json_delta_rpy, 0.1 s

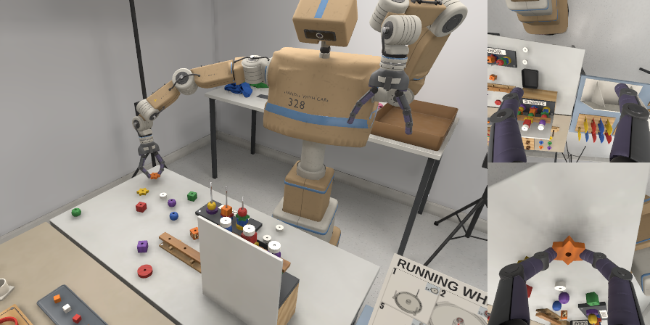R 300 -640 835, 16 26 -95, -86 51 0, 30, tips 0 -24 145, 0 22 145. L 376 249 1284, 3 0 -100, -1 100 0, 126, tips 0 75 146, 0 -74 147. Base. Camera 1281 289 1630, -78 -38 -49, -44 90 1

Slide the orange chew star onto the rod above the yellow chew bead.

{"right": {"position": {"x": 4.6, "y": 11.9, "z": 19.6}, "rotation": {"roll": -0.3, "pitch": -0.2, "yaw": -1.6}, "grip": 0.12, "thumb": {"thumb_x": 0.0, "thumb_y": 1.0, "thumb_z": 0.1}, "index": {"index_x": 0.0, "index_y": -1.6, "index_z": -0.5}}, "left": {"position": {"x": -0.3, "y": 0.2, "z": 0.1}}}
